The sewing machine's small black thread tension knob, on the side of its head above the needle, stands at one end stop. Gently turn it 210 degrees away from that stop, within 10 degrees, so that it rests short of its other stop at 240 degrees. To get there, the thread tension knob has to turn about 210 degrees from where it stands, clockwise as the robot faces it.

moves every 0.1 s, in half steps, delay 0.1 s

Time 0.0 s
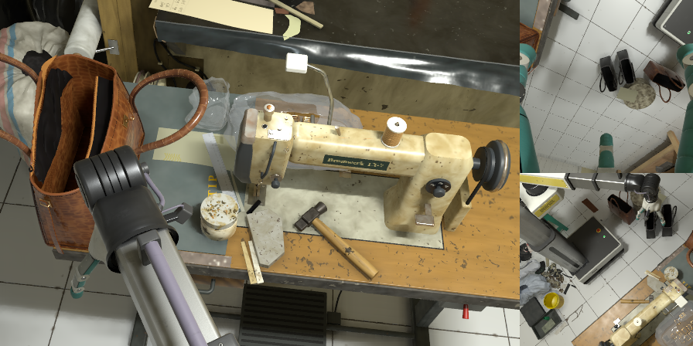C554 R467710352500600501493501400142t500418647i571541647m429541647e478648329

hold
R508500506508504498500t500504500i497498500m503498500
R522498518522512492500t500507500i494496500m506497500
R532494524530516490500t500510500i492495500m508495500
R534490526532516490500t500510500i491495500m509495500
R534484526534516490500t500508500i491495500m509495500
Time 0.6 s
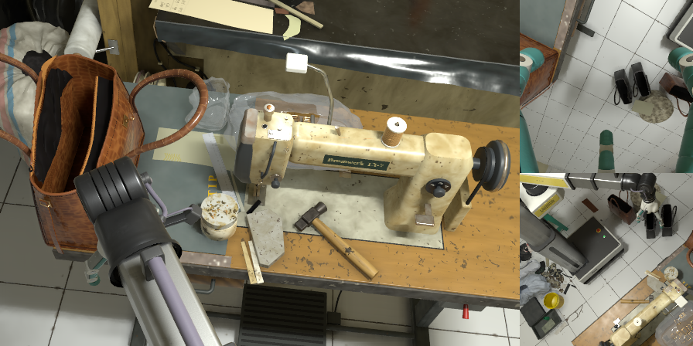C554 R474708358508597522482524404123t500431647i560535647m440535647e480648323

R534480526536516492500t500506500i491495500m509495500
R534474526536514494500t500505500i491495500m509495500
R534470528536512494500t500506500i491495500m509495500
R536466530536512496500t500507500i491495500m509495500
R536462530538510496500t500508500i491495500m509494500
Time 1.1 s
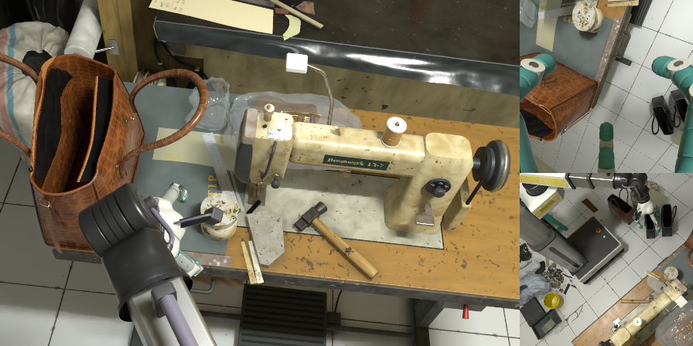C554 R482701366516586549473551418098t500439647i548528647m452528647e484648314

R538456530538510498500t500508500i490495500m510494500
R538452530538508498500t500508500i490494500m510494500
R538448530538506498500t500508500i490494500m510494500
R540444532538506500500t500508500i490494500m510494500
R542440534540504500500t500508500i490494500m510494500
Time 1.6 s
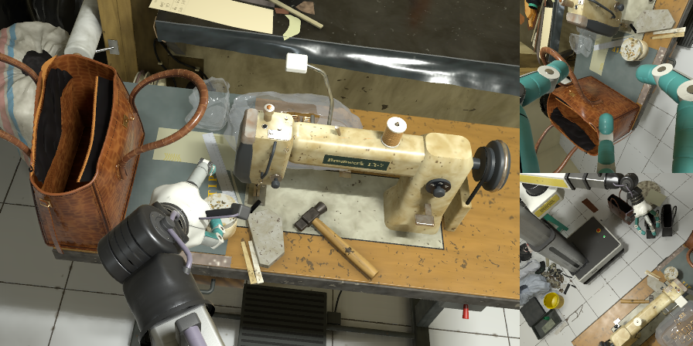C554 R493687375521564574469576443068t500452647i534519647m466519647e491648307

R542436534540502500500t500509500i490494500m510494500
R544434536540502500500t500510500
R546432538538500500500t500511499i495497499m506497499
R550430542538498498500t500511499i496498499m504498499
R554426544540496498500t500511500
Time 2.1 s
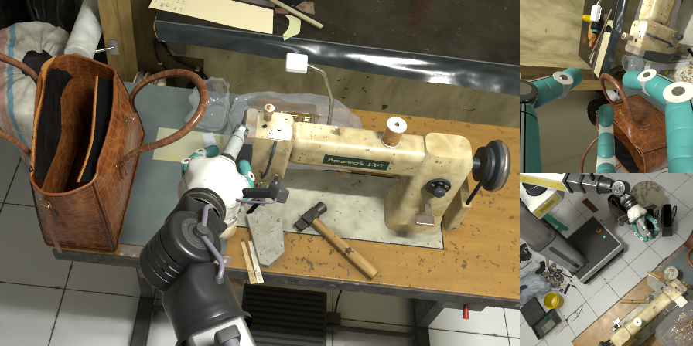C554 R505669386521534592469591473041t500468646i523513647m477513647e501648306

R558426546538492498500t500503499i494497498m505497498
R562426550536488496500t500509496i484491493m516491493
R566432556534486496500t500502500i500500501m500500501
R570440560528484494500t500503500i499499500m501500500
R554460546520486494500t500509498i493496497m507496497
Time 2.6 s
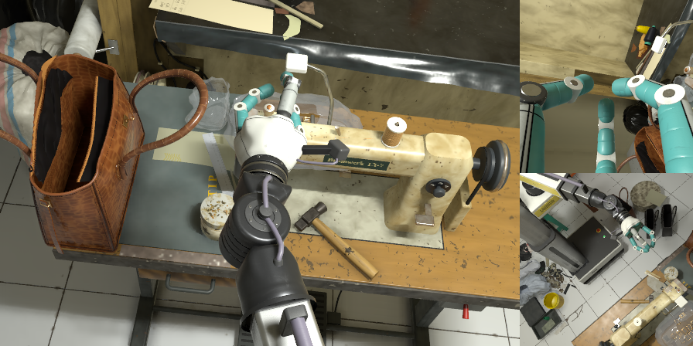C554 R522651400511504599473596499025t500476645i516510645m484509645e520648314

R526482520t500500501i505503502m495503502
hold
R500498500
hold
hold
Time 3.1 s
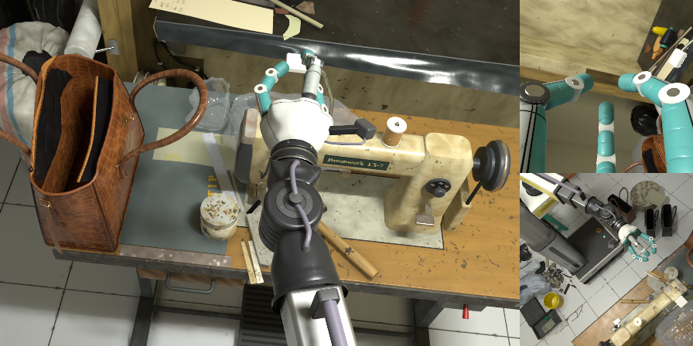C554 R525648403508500600474597502032t500476646i521512647m479512647e524648317

hold
R500502500
R500510500e500510500
R500518500e500520500
R500524500e500526500
R500528500e500530500
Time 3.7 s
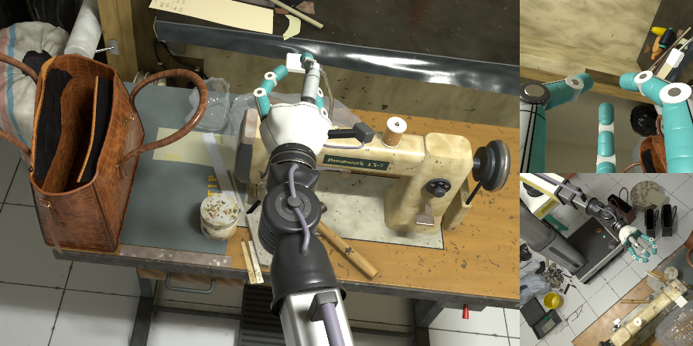C554 R525652403508500600474597502032t500476646i521512647m479512647e524652317

R500536500e500536500
R500542500e500540500
R500548500e500542500
R500554500e500544500
R500556500e500544500
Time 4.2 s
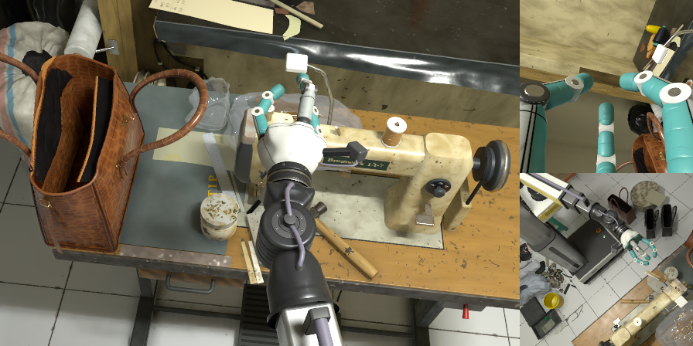C554 R525663403508501600474597501032t500476646i521512647m479512647e524663317

R500552500e500544500
R500550500e500544500
R500552500e500544500
R500550500e500544500
R500548500e500544500
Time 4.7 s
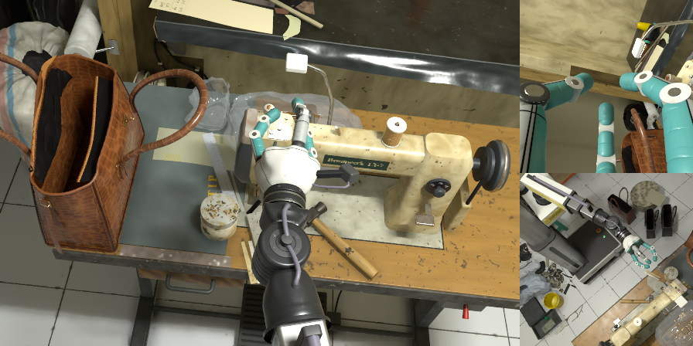C554 R525676403508502600474596500032t500476646i521512647m479512647e524675317

R500548498e500544500
R500552498e500544500
R500548500e500544500
R500548502e500544502
R500548500e500544500
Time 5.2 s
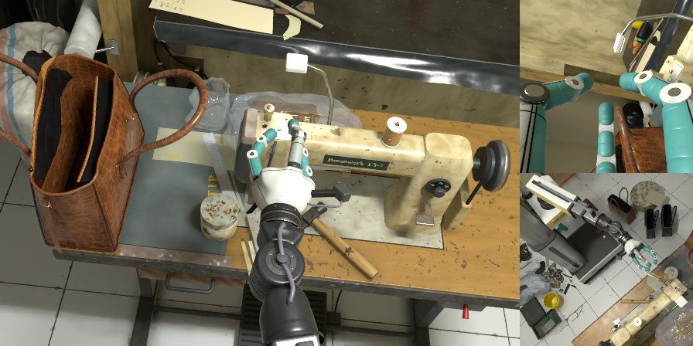C554 R525690403508502600474597500032t500476646i521512647m479512647e524688317

R500550500e500544500
R500550500e500544500
R500552500e500544500
R500548500e500544500
R500548500e500544500
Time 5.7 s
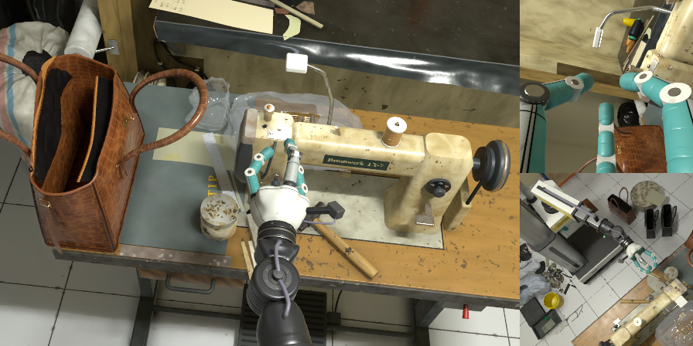C554 R525701403508502600474597500032t500476646i521512647m479512647e524700317

R500550500e500544500
R500550500e500544500
R500550500e500544500
R500550500e500544500
R500548500e500544500
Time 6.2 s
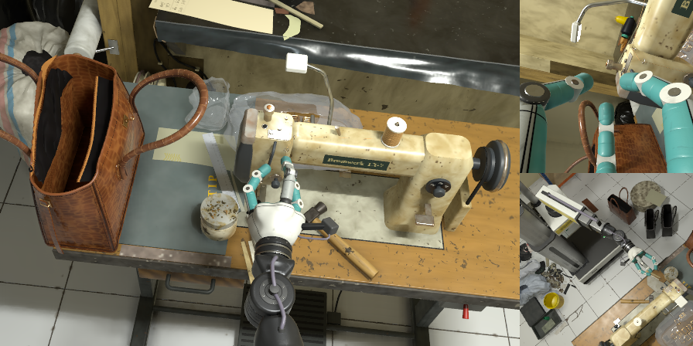C554 R525715403508502600474597500032t500476646i521512647m479512647e524713317

R500548500e500544500
R500550500e500544500
R500550500e500544500
R500550500e500544500
R500550500e500544500
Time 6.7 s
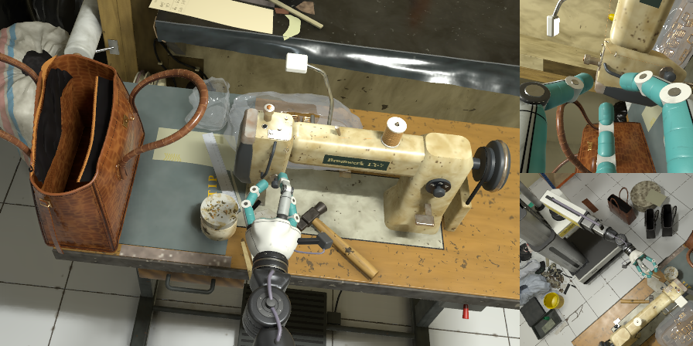C554 R525726403508502600474597500032t500476646i521512647m479512647e524725317

R500550498e500544500
R500550498e500544500
R500550500e500544500
R500548502e500544502
R500546500e500544500
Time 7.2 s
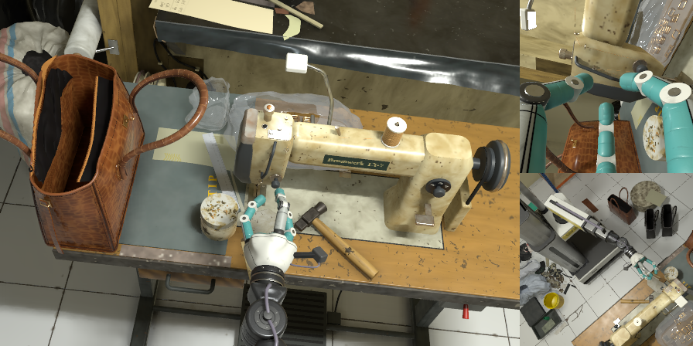C554 R525740403508502600474597501032t500476646i521512647m479512647e524738317

R500542500e500544500
R500536500e500542500
R500528500e500532500
R500520500e500520500
R500512500e500512500
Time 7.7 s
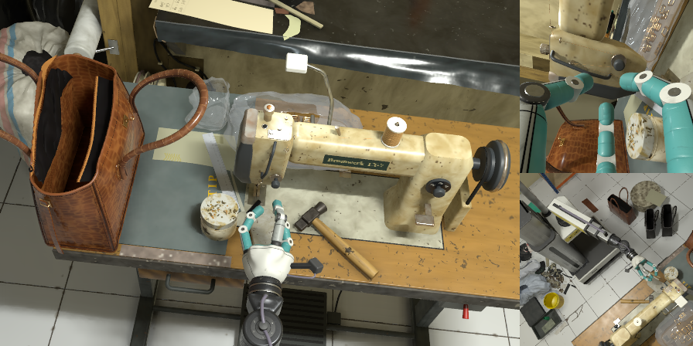C554 R525747403508500600474597502032t500476646i521512647m479512647e524747317

hold
hold
R504508526496500500500
R508516552492500500500
R510518564492500500500
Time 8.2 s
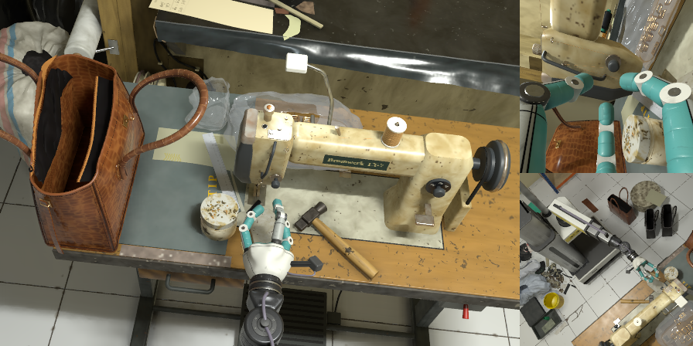C554 R526750410508504600474597499033t500476646i521512647m479512647e525748322

R508512558494500500500
R504508546
R502502534
R502500524
R502500518
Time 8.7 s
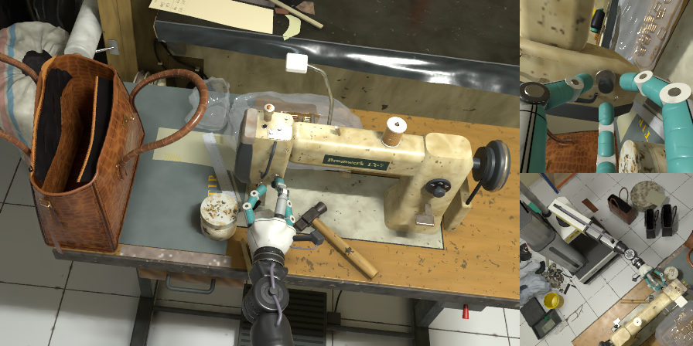C554 R527752420508506600474596497033t500476646i521512647m479512647e525748334

hold
hold
hold
Rt500503500i497498500m503498500
Rt500505500i495497500m505497500
hold
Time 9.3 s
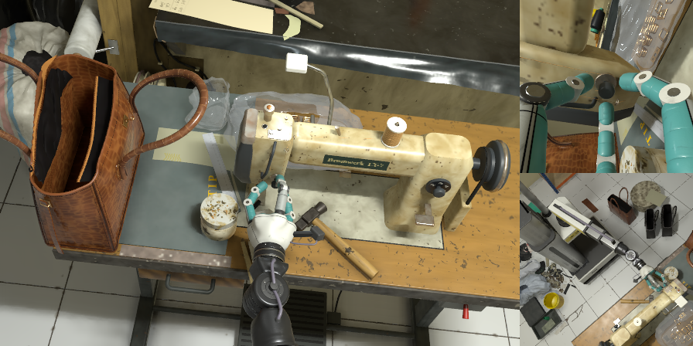C554 R527751421508506600474596497027t500479646i519511647m481511647e525748335

Rt500505500i495497500m505497500
Rt500505500i495497500m505497500
Rt500505500i495497500m505497500
Rt500505500i495497499m505497499
Rt500501500i498498499m502499499
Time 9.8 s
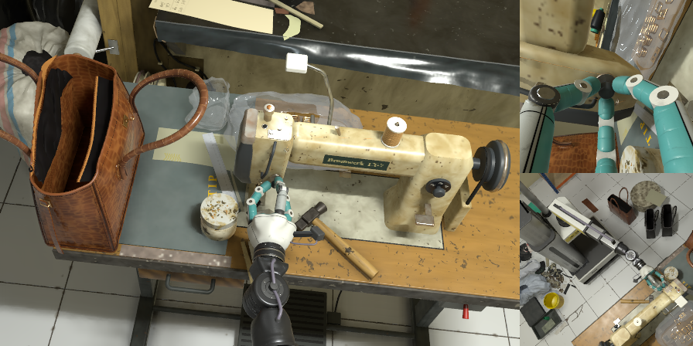C554 R527752421508506600474596497014t500485647i513507647m487507647e525748335

Rt500504498i493496496m507496496
Rt500509495i488493493m512493493
Rt500511494i485491491m514492491
Rm514492492
Ri486492492
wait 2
R500500500502502518500
R500500500504502540500
R500500500506504564500
R500500500508504580500
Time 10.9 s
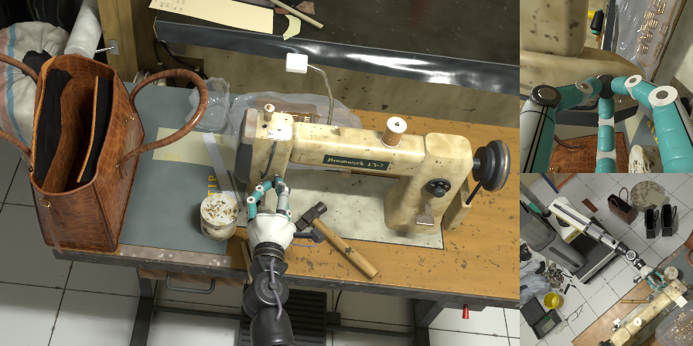C554 R527751421508506600448586499012t500486646i513507647m488507646e525748335

R500500500508506586500
R500502498508506588500
R500502500508506590500
R500500500508504590500
R500500500508504590500
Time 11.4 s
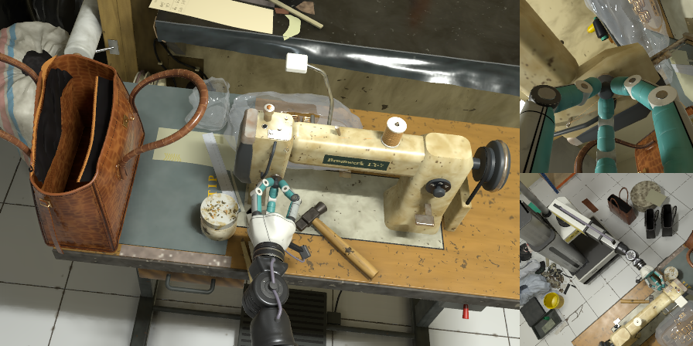C554 R527751421508506600402520507012t500485646i513507647m488507646e525748335

R500500500508506590500
R500502500508506588500
R500502500508506588500
R500500500508506590500
R500500500508506590500
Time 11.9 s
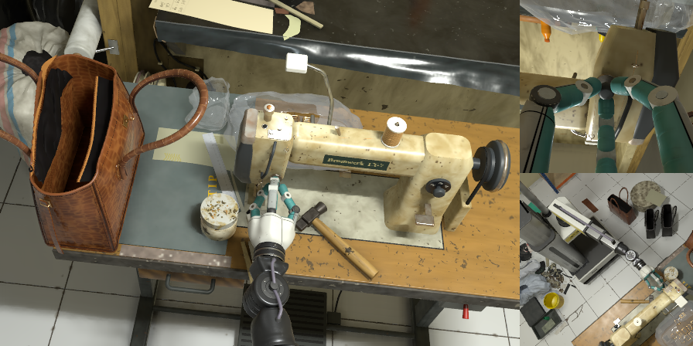C554 R527751421508506600415447510012t500485646i512507646m488507646e525748335

R500502500508506588500i486493492m512492493
R500502500508504588500
R500500500508504590500
R500500500508506590500
R500502500508506588500
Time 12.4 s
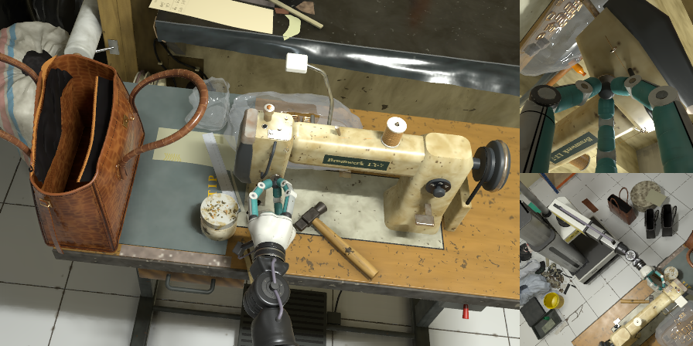C554 R527751421508505600483402507012t500485646i512507646m488507646e525748335

R500502500508506588500
R500500500508506590500
R500500500508504586500
R500500500506504570500
R500500500504504552500
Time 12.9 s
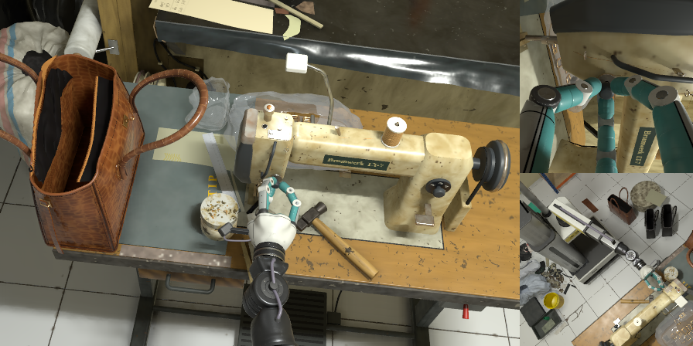C554 R527751421508506600559420500012t500485646i512507646m488507646e526748335

R498500500502502528500
hold
hold
R500500498t500508496i490495495m510494495
Rt500503499i497498499m503498499
R500500496t500499500i501500500m499500500
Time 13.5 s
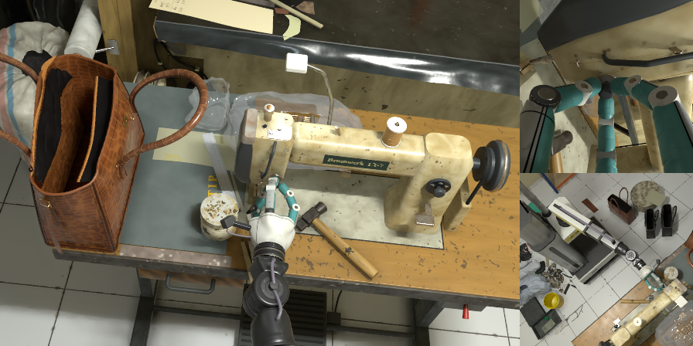C554 R527751421508506600573431498013t500485646i513507646m487507647e525748335

R500500494
R498500488t500499499i500500499m500500499
R498500478i500500499m500501499
R498500460t500497500i502502500m497502500
R496500442t500493500i506504500m493504500
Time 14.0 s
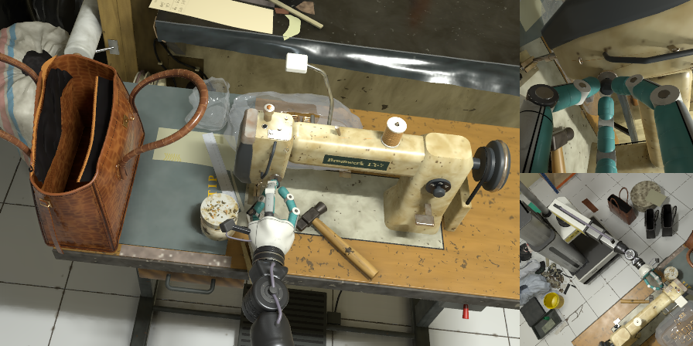C554 R527752418508506599573431498016t500483646i514507646m486508646e525748330

R494500430t500490501i509506501m491505501
R492500424t500489500i510506500m490506500
R494500430t500489500i511506500m490506500
R496500442
R498500468i505503500
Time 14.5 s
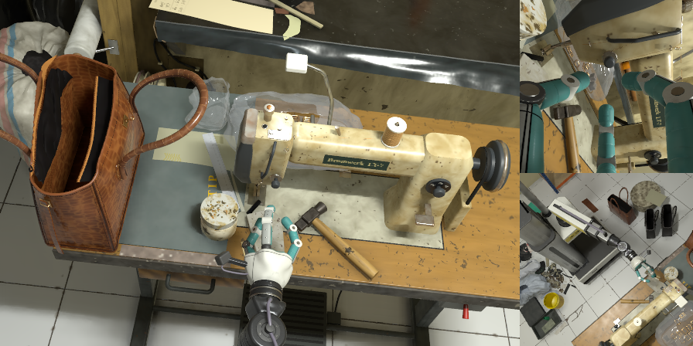C554 R525752399508506599572431498045t500469646i526515646m474515647e525748312

R498500490
Rm499501500
hold
hold
hold
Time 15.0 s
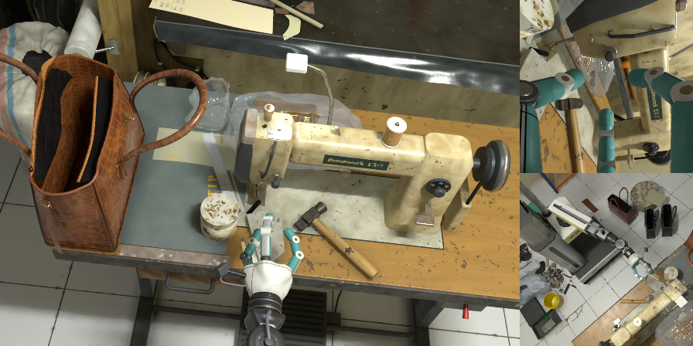C554 R525752396508506599572431498052t500466646i529517646m471517647e525748310

hold
hold
hold
hold
hold
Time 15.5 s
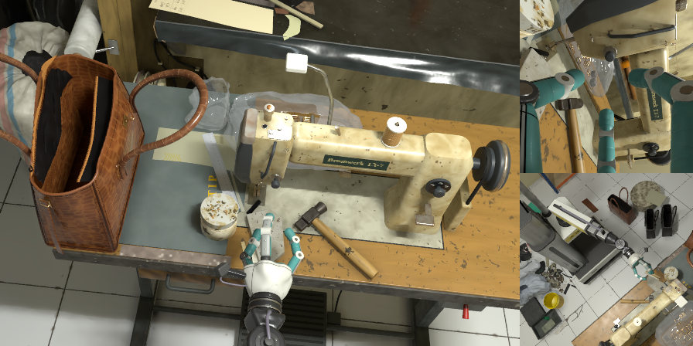C554 R525752396508506599572431498052t500466646i529517646m471517647e525748310

done
